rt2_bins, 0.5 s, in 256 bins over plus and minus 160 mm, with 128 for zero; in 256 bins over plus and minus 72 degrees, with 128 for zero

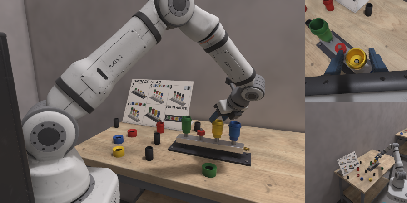R 477 -463 164, 66 30 -69, 43 -91 1, 51. Camera -354 -274 432, 97 10 -23, 10 -100 -2

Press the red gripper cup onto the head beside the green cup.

0 132 133 150 128 128 128 136
